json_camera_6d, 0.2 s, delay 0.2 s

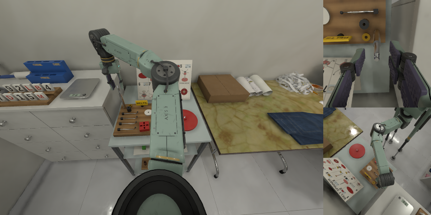R -267 -131 649, 0 70 71, -100 1 -1, 40. Base. Head -3 45. Camera 587, 0 -70 -71
{"arm": {"position": [-0.267, -0.131, 0.649], "rotation": [0.012, 0.711, -0.703, -1.000, 0.006, -0.010], "gripper": 0.040}, "base": [0.000, 0.000, 0.000], "head": [-0.050, 0.792]}

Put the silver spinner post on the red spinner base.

{"arm": {"position": [-0.267, -0.094, 0.687], "rotation": [0.012, 0.711, -0.704, -1.000, 0.006, -0.011], "gripper": 0.040}, "base": [0.000, 0.000, 0.000], "head": [-0.049, 0.792]}
